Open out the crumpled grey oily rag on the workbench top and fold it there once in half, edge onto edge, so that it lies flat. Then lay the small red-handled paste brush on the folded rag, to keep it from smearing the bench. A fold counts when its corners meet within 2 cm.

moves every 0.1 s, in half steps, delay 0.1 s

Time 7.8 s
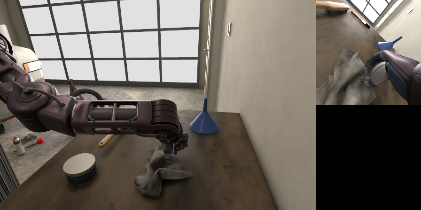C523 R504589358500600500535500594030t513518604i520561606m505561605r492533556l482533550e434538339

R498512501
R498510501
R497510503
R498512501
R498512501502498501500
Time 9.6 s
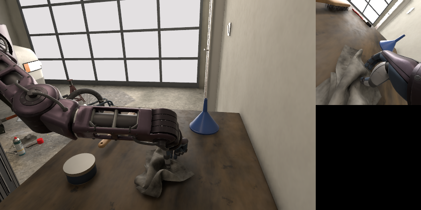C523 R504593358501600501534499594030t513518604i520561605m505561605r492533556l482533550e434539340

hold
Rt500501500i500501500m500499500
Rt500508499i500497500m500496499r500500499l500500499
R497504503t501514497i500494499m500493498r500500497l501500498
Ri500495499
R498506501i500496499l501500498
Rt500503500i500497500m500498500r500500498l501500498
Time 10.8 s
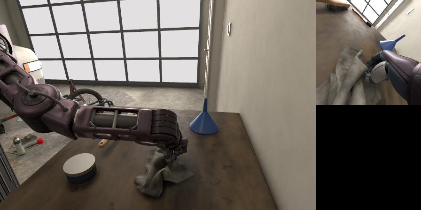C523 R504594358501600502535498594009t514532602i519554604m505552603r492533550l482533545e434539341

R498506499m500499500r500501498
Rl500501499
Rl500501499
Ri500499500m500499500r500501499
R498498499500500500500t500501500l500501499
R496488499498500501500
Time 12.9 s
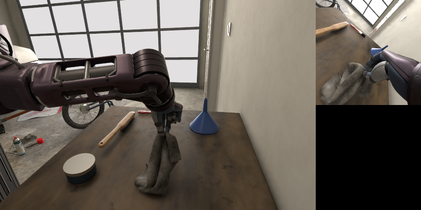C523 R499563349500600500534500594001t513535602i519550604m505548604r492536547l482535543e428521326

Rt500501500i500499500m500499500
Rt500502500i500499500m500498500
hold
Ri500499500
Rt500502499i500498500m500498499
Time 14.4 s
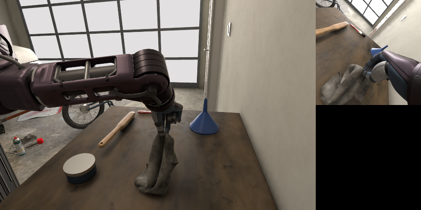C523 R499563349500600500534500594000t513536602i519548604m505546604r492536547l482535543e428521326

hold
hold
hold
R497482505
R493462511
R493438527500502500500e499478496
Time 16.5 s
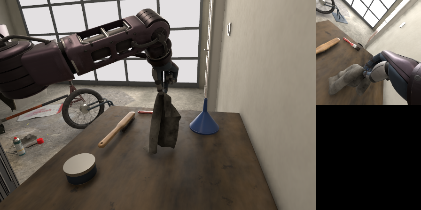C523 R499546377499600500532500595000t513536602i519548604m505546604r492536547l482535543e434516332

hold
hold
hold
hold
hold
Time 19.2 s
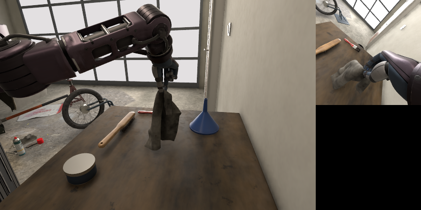C523 R500545373500600500528500596000t513536602i519548604m505546604r492536547l482535543e434516332

R500550411504506499500
R501556416505508497500
R502564420507508498500
R501566424507510498500
R502572430507512498500
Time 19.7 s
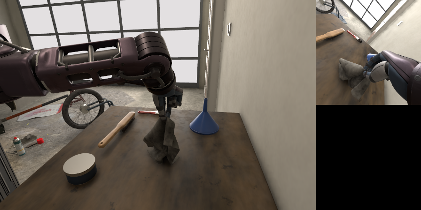C523 R501559353502600506533494594000t513536602i519548604m505546604r492536547l482535543e429517326

R501576432507514496500
R500578438507514496500
R499576442507512496500
R498570454505510497500
R498560467505510497500
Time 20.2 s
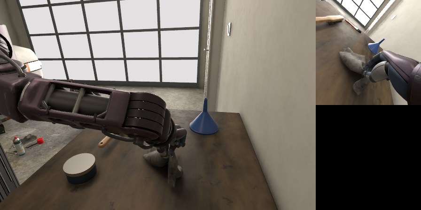C523 R501577338506599511543487590000t513536602i519548604m505546604r492536547l482535543e429523327

R499556473502510499500
R498552477502508499500
R497546481502506499500
R497538487501506498500e545530572
R495524497500504500500e542518571
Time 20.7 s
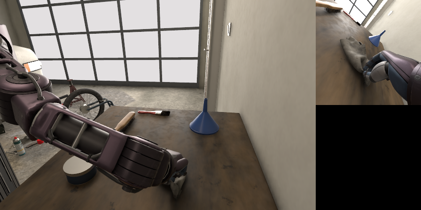C523 R502589332508599514548484586000t513536602i519548604m505546604r492536547l482535543e434531337

Re525508546
hold
R494496500
hold
R495498503
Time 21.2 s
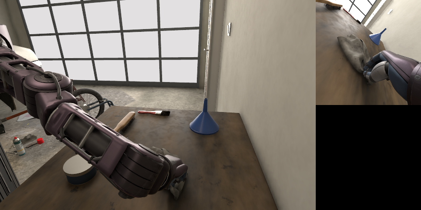C523 R501590332508599514549484586000t513536602i519548604m505546604r492536547l482535543e438532343

hold
R497496503502502501500
R496492501506506502500
R497488497508512502500e481500468
R496482499512518503500e456490433
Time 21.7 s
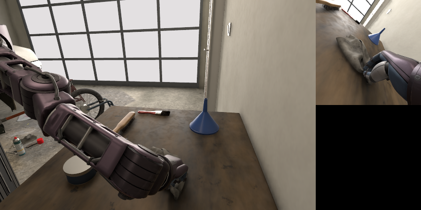C523 R501590332507598516552482584000t513536602i519548604m505546604r492536547l482535543e437532340

R493474502515522506500e443482419
R490466506521524507500e448478431
R490462508525528508500e457476450
R493458511525532508500e461470453
R493456513523530508500e461464459
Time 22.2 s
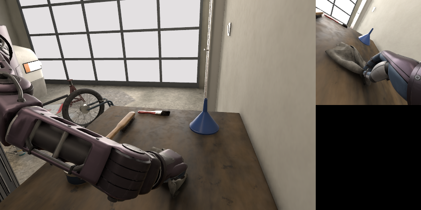C523 R500582333506595531569474567000t513536602i519548604m505546604r492536547l482535543e425526324

R494458517519526507500e465462466
R495462519e479466478
R496468522499504502500e491468487
R498470522494496500500
R499474529493494502500e497480497
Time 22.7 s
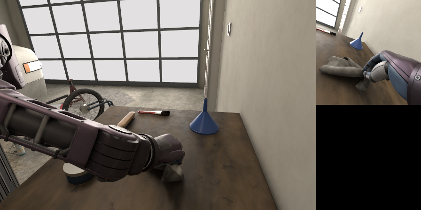C523 R500574337507593536577472558000t513536602i519548604m505546604r492536547l482535543e420517319

R499472529493494502500e493506494
R496472524491494502500e486518492
R495466519490496499500
R498444539487492501500
R500420564481488501500
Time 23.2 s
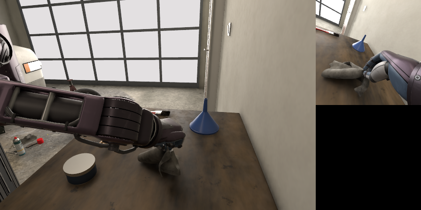C523 R500567343503596529574478563000t513536602i519548604m505546604r492536547l482535543e418518318

R501404585477486502500
R499404593475484502500
R497410598480484499500
R498416603487482495500
R495424606492480492500
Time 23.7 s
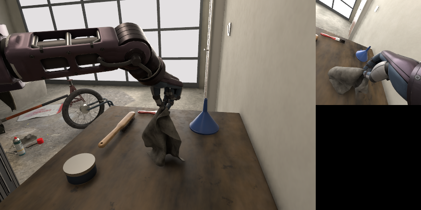C523 R501546364501599512565490575000t513536602i519548604m505546604r492536547l482535543e423507321

R494430612492478492500
R493442616493480494500
R494452620495482495500
R495464621497484497500
R496474617499486498500
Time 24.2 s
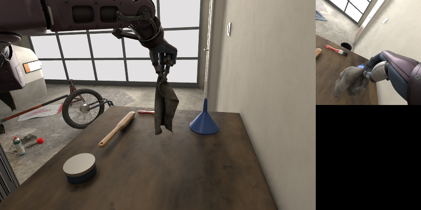C523 R500532391504600507552492585000t513536602i519548604m505546604r492536547l482535543e431491332

R496484594500490500500
R497490567502492499500
R497494536
R496498515
hold
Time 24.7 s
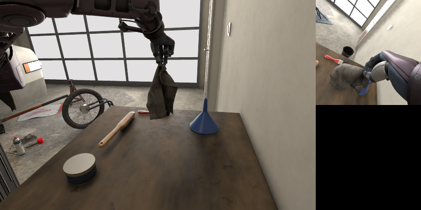C523 R500530405504600508547491588000t513536602i519548604m505546604r492536547l482535543e436486341

hold
hold
hold
hold
hold
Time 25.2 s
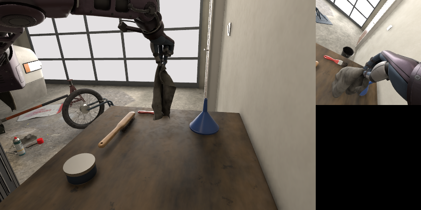C523 R500530405505600508547491588000t513536602i519548604m505546604r492536547l482535543e436486341

hold
hold
hold
hold
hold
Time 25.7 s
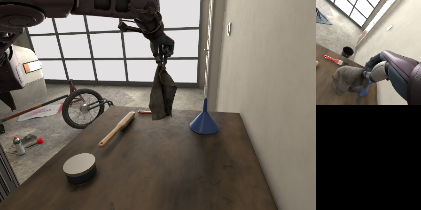C523 R500530405505600508547491588000t513536602i519548604m505546604r492536547l482535543e436486341

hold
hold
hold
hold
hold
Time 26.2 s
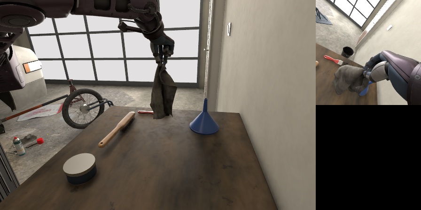C523 R500530405505600508547491588000t513536602i519548604m505546604r492536547l482535543e436486341

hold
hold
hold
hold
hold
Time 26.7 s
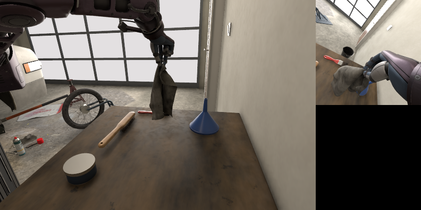C523 R500530405505600508547491588000t513536602i519548604m505546604r492536547l482535543e436486341

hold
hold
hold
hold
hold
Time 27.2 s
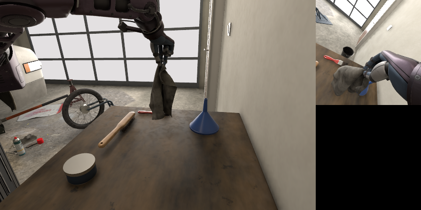C523 R500530405505600508547491588000t513536602i519548604m505546604r492536547l482535543e436486341

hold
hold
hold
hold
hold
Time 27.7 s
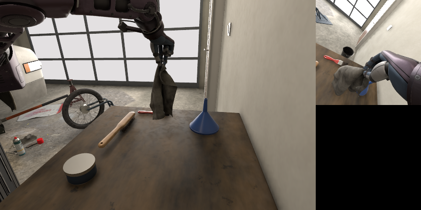C523 R500530405505600508547491588000t513536602i519548604m505546604r492536547l482535543e436486341

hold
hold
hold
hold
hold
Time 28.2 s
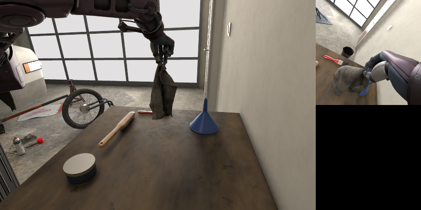C523 R500530405505600508547491588000t513536602i519548604m505546604r492536547l482535543e436486341

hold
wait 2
R498498501e505520495
Re508530494
Re508538492
Re508536494
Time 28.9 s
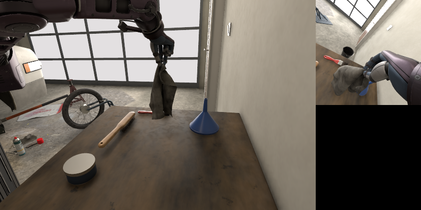C523 R500530405504600508547491588000t513536602i519548604m505546604r492536547l482535543e437490340

Re508538494
Re507536496
Re507534498
hold
hold
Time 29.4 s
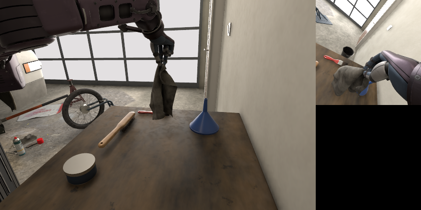C523 R500530405504600508547491588000t513536602i519548604m505546604r492536547l482535543e438498339

hold
hold
hold
hold
hold
hold
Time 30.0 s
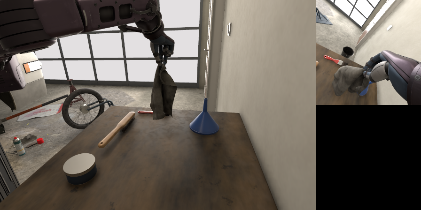C523 R500530405504600508547491588000t513536602i519548604m505546604r492536547l482535543e438498339

hold
hold
hold
R498514493500498500500
R498532483499496502500
R497552464499494502500e490514481
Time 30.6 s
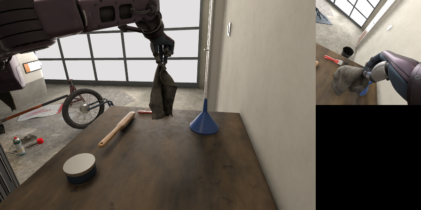C523 R500532404504600508547491588000t513536602i519548604m505546604r492536547l482535543e438499338

R498562446498494499500e481514470
R496556427e475514462
R497546415500498500500e471512461
R497536408e470508463
R499536409e473510468
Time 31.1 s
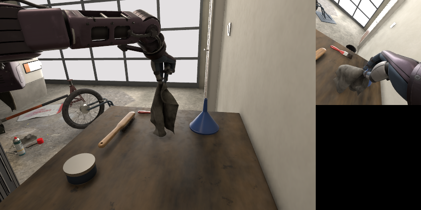C523 R500544389504600508544491590000t513536602i519548604m505546604r492536547l482535543e432501330

R498538411500506500500e471518468
R498544413501514498500
R497548415501522498500
R497552417502526499500
R496556418502528499500
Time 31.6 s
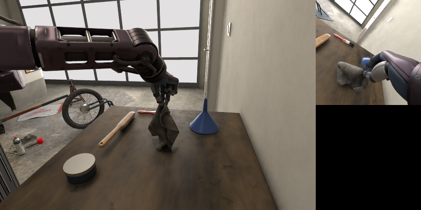C523 R500555368505600508552490585000t513536602i519548604m505546604r492536547l482535543e424509322

R497560423502530499500
R498564427500534500500
R499568432498536501500
R498570437495536503500
R498568444495534503500e483526494
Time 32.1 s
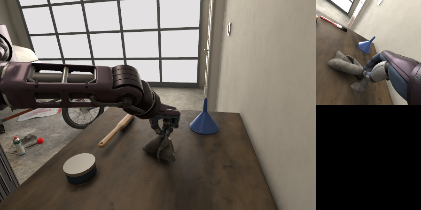C523 R500570349507599508573490568000t513536602i519548604m505546604r492536547l482535543e417517317

R497560456498528501500e491518496
R498552467498518499500e502508501
R497552472498510499500e509496506
R500550477500506500500e517492513
R499544479500506500500e515496512
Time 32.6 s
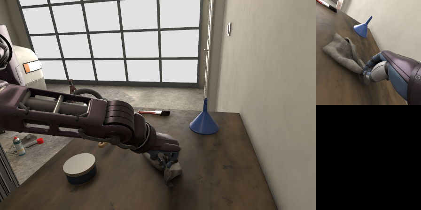C523 R499584339507600505583491555000t513536602i519548604m505546604r492536547l482535543e417519317

R499536481e508512508
R496522491e503520503
hold
hold
hold
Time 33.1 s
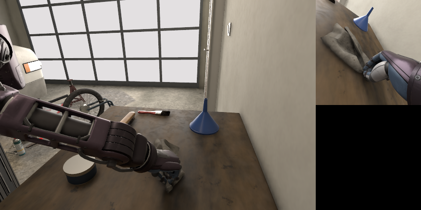C523 R500591336507600505584491553000t513536602i519548604m505546604r492536547l482535543e418520318

hold
R498498501
hold
Rt500496501i500504500m500504500r500500501l500500501
Rt499484502i501513501m500514501r500498505l501499505
Rt499476502i500519501m500520501l500499504
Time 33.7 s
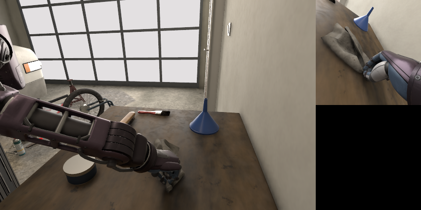C523 R500591336507600505584492553002t513534603i520550604m505548604r492536548l482535543e418521318

Rm500517501r500498506l500499505
Rt500488500
Ri500503500l501499502
Rr500500502
Rl500500501
